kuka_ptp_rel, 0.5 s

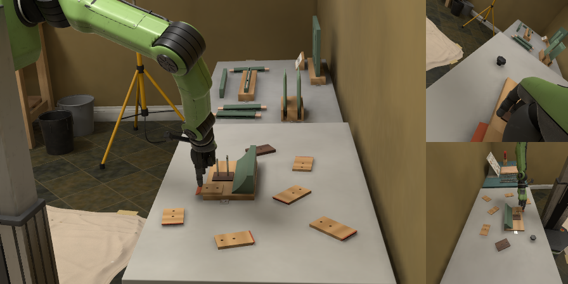R joints -56 69 101 -4 61, 255 -430 63, 0 0 -100, 98 17 0, 41, tips 15 9 125, 15 86 126, 6 43 73, -10 40 65. Torso joints 877. Base. Camera -1196 -916 771, 89 27 -37, 27 -96 -5

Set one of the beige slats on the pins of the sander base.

PTP_REL {A1 -0.03, A2 0.06, A3 0.43, A4 -0.42, A5 0.06}
GRIP(45.0)
SET_thumb({thumb_x -0.1, thumb_y -3.0, thumb_z -0.1})
SET_index({index_x 0.1, index_y 4.2, index_z 0.1})
SET_middle({middle_x 0.0, middle_y -0.5, middle_z 1.2})
SET_ring({ring_x -0.4, ring_y 0.0, ring_z 1.3})
